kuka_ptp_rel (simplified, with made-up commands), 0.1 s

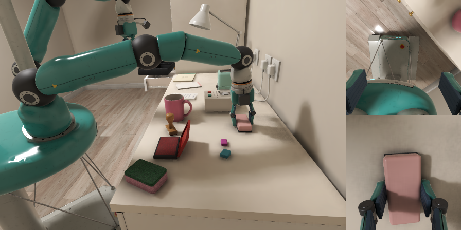R joints 28 62 35 -14 66 -72, 622 -509 21, 15 0 -99, 71 -70 11, 45. L joints -43 39 78 -15 78 48, 431 -82 249, 0 0 -100, 0 -100 0, 96. Torso joints 460. Camera 50 -881 367, 52 74 -42, 79 -61 -8

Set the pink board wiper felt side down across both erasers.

R: PTP_REL {A1 -0.31, A2 -1.59, A3 0.72, A4 0.00, A5 0.88, A6 0.09}
R: GRIP(35.6)
L: PTP_REL {A1 -0.01, A2 -0.11, A3 0.16, A4 -0.01, A5 -0.08, A6 0.03}
